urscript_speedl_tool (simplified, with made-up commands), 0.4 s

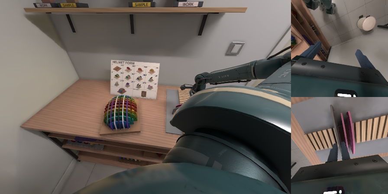R 301 479 462, 0 100 -1, 16 1 99, 13. L -404 127 -147, -1 100 0, -71 0 -71, 110. Base. Head -45 41. Camera 585, 0 65 76, 100 0 0

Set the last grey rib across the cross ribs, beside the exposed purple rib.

right: speedl(in_tool([0.000, 0.000, 0.008, 0.00, 0.00, 0.00]), a=5)
right: rq_move(225)
left: speedl(in_tool([0.000, 0.000, 0.000, 0.00, 0.00, 0.00]), a=5)
left: rq_move(0)
set_base([0.000, 0.000, 0.000])
set_head([0.00, 0.00])
